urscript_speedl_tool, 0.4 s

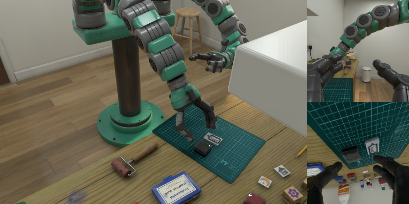R 137 516 551, 43 81 -40, 79 -13 59, 62, tips 0 -40 145, 12 39 147, -12 39 147. L 166 416 799, -72 -26 -65, -67 0 74, 60, tips 0 39 145, 12 -38 146, -12 -38 146. Camera 579, -1 60 80, 100 1 0

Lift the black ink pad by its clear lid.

speedl(in_tool([-0.001, -0.002, 0.001, 0.00, 0.00, 0.00]), a=5) # right
rq_move(137) # right
set_thumb([0.000, 0.007, 0.000]) # right
set_index([0.000, -0.008, 0.000]) # right
set_middle([0.000, -0.008, 0.000]) # right
speedl(in_tool([0.000, 0.000, 0.000, -0.01, 0.01, 0.00]), a=5) # left
rq_move(133) # left
set_thumb([0.000, 0.000, 0.000]) # left
set_index([0.000, 0.000, 0.000]) # left
set_middle([0.000, 0.000, 0.000]) # left
